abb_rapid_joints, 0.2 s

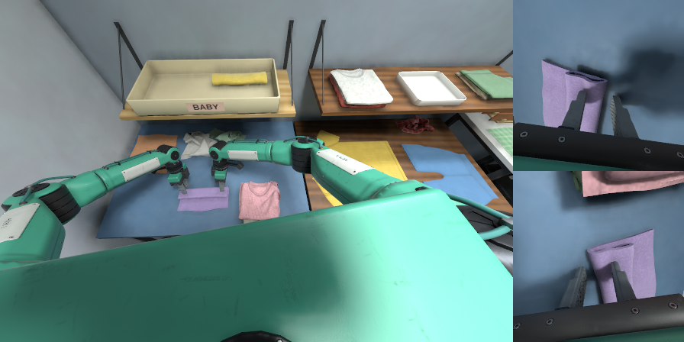R joints 55 0 -92 55 84 -73 -27, 510 89 23, -35 13 -93, -92 13 36, 34. L joints 55 36 -90 71 83 -78 -63, 530 270 23, -36 -3 -93, 92 -16 -35, 34. Torso joints 792. Base. Camera 122 -10 806, 49 -9 -87, -18 -98 0
T_ROB_R: MoveAbsJ [55.0,0.0,-92.5,54.6,83.8,-73.2,-27.5], vmax, fine, tool0;
T_ROB_R: g_MoveTo 34.5;
T_ROB_L: MoveAbsJ [54.9,36.4,-89.9,71.4,83.0,-77.5,-63.4], vmax, fine, tool0;
T_ROB_L: g_MoveTo 34.3;
Set_torso [791.9];
Set_base [0.0,0.0,0.0];

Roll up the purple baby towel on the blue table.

T_ROB_R: MoveAbsJ [54.8,0.3,-92.3,55.0,83.8,-72.9,-27.6], vmax, fine, tool0;
T_ROB_R: g_MoveTo 31.5;
T_ROB_L: MoveAbsJ [54.9,36.4,-89.9,71.5,83.0,-77.5,-63.4], vmax, fine, tool0;
T_ROB_L: g_MoveTo 31.3;
